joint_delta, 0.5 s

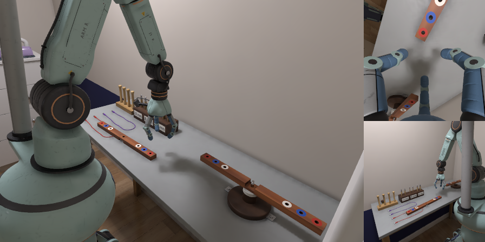R joints 2 13 137 1 24 -4, 307 -11 119, -1 1 -100, 100 1 -1, 67, tips 0 -42 146, 36 21 147, -36 21 146. Torso joints 287. Base. Camera -211 -629 575, 65 62 -44, 70 -71 3

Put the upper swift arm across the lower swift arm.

R281528501428472775501t500500500i500500500m500500500
